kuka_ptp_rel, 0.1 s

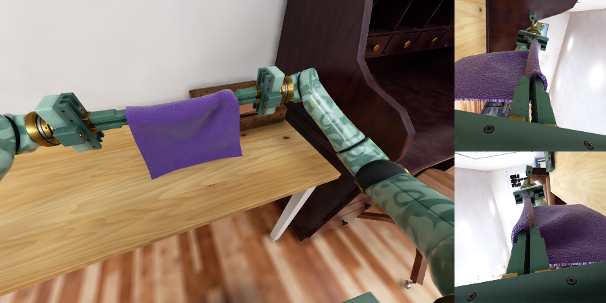R joints 63 35 -27 87 156 -88 50, 565 -123 1040, -7 100 -1, 8 -1 -100, 3. L joints 60 44 -33 99 152 -68 45, 546 114 1039, 5 -100 -1, -7 -2 100, 5. Torso joints 204. Base. Head -14 46. Camera 206 -20 1238, 68 -17 -72, -25 -97 0

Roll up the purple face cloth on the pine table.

R: PTP_REL {A1 -0.31, A2 -0.21, A3 0.45, A4 0.15, A5 -0.44, A6 -0.03, A7 3.95}
R: GRIP(0.0)
L: PTP_REL {A1 -0.31, A2 -0.14, A3 0.43, A4 0.10, A5 -0.54, A6 -0.10, A7 4.22}
L: GRIP(6.9)
